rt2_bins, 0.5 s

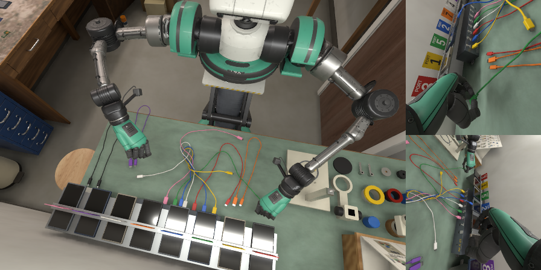R 479 -285 236, 34 -16 -93, 42 91 0, 12, tips 17 28 106, 17 66 108, 6 43 74, -10 41 66, -21 39 60. L 558 219 53, 35 20 -92, -57 82 -3, 2, tips 18 -34 106, 18 -57 108, 7 -45 62, -10 -43 56, -22 -42 51. Base. Camera 669 -9 909, -41 -9 -91, -20 98 0

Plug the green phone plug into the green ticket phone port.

0 128 128 128 128 128 128 223 128 128 128 128 128 128 128 128 128 128 128 128 128 128 128 119 53 180 129 133 57 255 128 127 128 128 128 128 128 128 128 128 128 128 128 128 128 128 128 128
